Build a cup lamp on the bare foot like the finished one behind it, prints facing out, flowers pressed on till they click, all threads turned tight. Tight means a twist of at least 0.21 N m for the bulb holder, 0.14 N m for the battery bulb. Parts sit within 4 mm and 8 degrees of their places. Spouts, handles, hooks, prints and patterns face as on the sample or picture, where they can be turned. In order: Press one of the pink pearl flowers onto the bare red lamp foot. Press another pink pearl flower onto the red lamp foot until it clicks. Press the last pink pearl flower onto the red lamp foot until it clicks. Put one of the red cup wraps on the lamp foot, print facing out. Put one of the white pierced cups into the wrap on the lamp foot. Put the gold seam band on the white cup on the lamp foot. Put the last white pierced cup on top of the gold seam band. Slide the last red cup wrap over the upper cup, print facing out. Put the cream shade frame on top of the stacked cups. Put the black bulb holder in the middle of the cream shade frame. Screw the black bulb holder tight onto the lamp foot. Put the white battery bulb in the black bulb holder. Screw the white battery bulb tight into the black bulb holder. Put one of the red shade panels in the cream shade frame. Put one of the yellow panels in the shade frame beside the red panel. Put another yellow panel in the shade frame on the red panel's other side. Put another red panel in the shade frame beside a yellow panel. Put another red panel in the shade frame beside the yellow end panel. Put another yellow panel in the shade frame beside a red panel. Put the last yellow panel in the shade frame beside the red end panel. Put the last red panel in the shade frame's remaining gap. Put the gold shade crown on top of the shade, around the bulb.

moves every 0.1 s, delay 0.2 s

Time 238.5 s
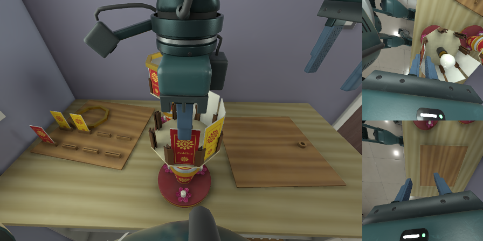C541 R561530309499600500472500596056e609488252 L500541292500600501506499600014e425494297 E506541

L457508529500501500500e460518496
L449513535500502501500e455523494
L446515536e455526491
L446517536500502501500e458527489
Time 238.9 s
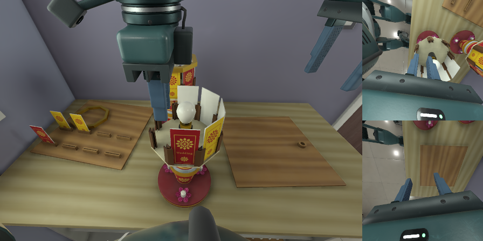C541 R561530309499600500472500596056e609488252 L487542301500600501507499600022e410500295 E506541

L446518537500502500500
L447519537500502500500
L446520536500502501500
L447521536500502501500
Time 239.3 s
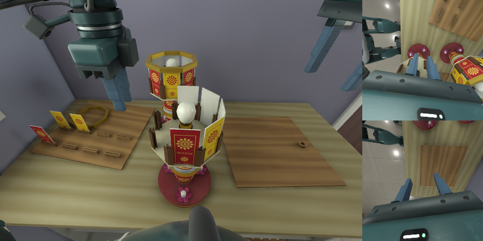C541 R561530309499600500472500596056e609488252 L464549317500600500510500599022e394512290 E506541

L448522536501502501500e480518486
L448523536501502500500
L448523536501502500500
L449524536500502500500
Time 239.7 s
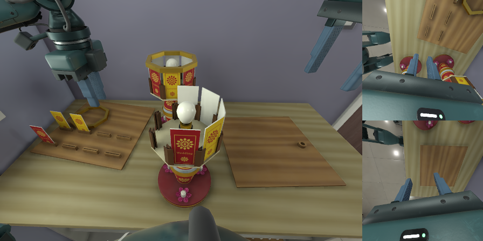C541 R561530309499600500472500596056e609488252 L442558331500600500513500599022e385521285 E506541

L450526536501502501500
L451528535501502501500
L451530534501502501500
L453532533501502500500e503507506
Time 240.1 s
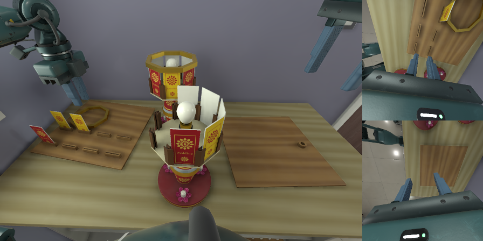C541 R561530309499600500472500596056e609488252 L421568346500600500516500599022e382527283 E506541

L460533529501502500500
L467533525
L479528517
L489521510
